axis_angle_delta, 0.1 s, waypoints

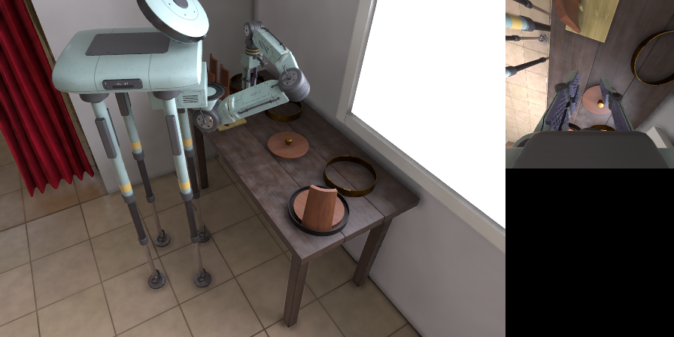R 408 244 260, -7 -7 -99, 75 65 -10, 36. Base. Camera 293 -1200 1103, 7 72 -69, 100 -8 1

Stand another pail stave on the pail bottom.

position: -11.9 6.9 -0.3; rotation: 0.00 0.01 -1.00 5.8
base: 0.1 0.0 0.0
